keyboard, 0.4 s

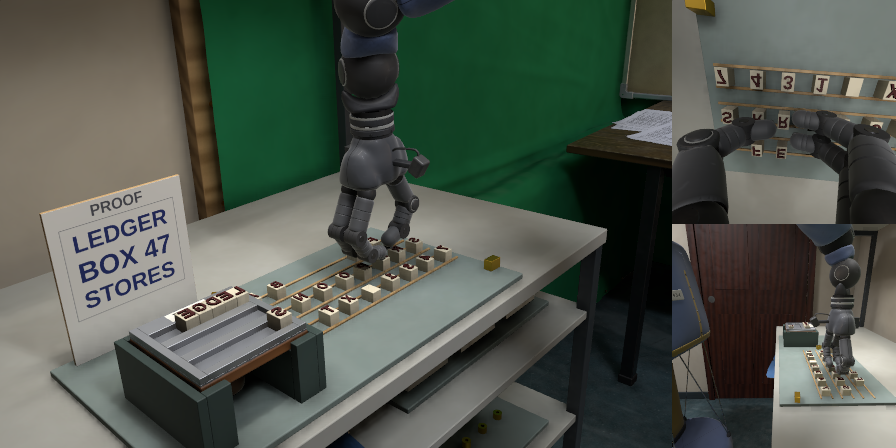R 46 383 859, 4 100 4, -70 5 -72, 17, tips 0 -21 159, 15 19 160, -15 19 160. Base. Camera 421, -2 37 93, 100 5 0

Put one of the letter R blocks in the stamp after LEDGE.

> d1 f9 w1
